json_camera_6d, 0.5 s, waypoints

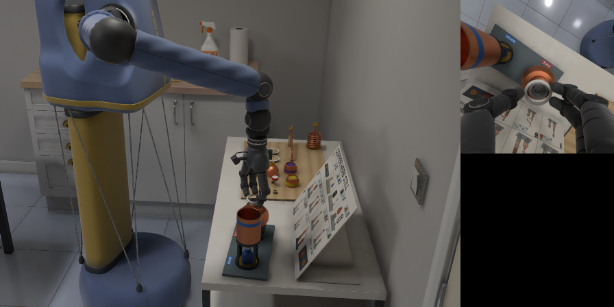R 80 133 1640, -1 90 44, -37 -41 83, 47, tips 0 -35 177, 15 35 178, -15 34 178. Base. Camera 994, 2 -90 -43
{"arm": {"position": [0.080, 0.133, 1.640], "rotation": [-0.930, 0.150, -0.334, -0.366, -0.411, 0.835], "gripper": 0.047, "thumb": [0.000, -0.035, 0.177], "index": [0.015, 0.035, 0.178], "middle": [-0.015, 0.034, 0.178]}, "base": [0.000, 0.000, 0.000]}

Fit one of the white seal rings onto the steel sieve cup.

{"arm": {"position": [0.079, 0.144, 1.645], "rotation": [-0.930, 0.151, -0.334, -0.366, -0.410, 0.835], "gripper": 0.033, "thumb": [0.000, -0.032, 0.176], "index": [0.015, 0.033, 0.178], "middle": [-0.015, 0.032, 0.177]}, "base": [0.000, 0.000, 0.000]}
